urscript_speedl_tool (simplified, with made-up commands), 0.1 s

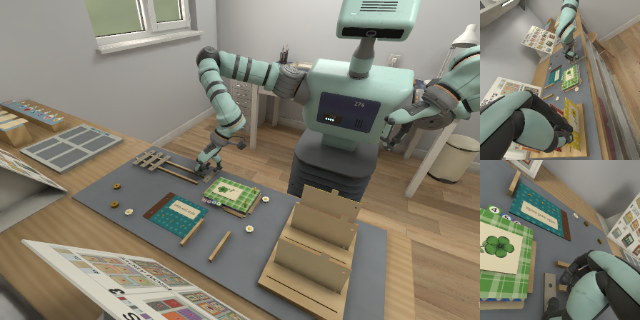R -94 499 610, 6 100 4, -90 7 -42, 15, tips 14 20 90, 14 59 91, 5 37 63. L 366 293 479, 0 100 0, 100 0 6, 0, tips 12 -34 104, 18 -42 105, 4 -41 105. Base. Camera 1345, 1 58 81, 100 -2 0

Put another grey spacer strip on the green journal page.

right: speedl(in_tool([-0.024, -0.022, 0.001, -0.08, 0.07, 1.33]), a=5)
right: rq_move(208)
right: set_thumb([0.000, 0.000, 0.000])
right: set_index([0.000, 0.000, 0.000])
right: set_middle([0.000, 0.000, 0.000])
left: speedl(in_tool([0.000, 0.000, 0.000, 0.00, 0.00, 0.00]), a=5)
left: rq_move(255)
left: set_thumb([0.000, 0.000, 0.000])
left: set_index([0.000, 0.000, 0.000])
left: set_middle([0.000, 0.000, 0.000])
set_base([0.000, 0.000, 0.00])
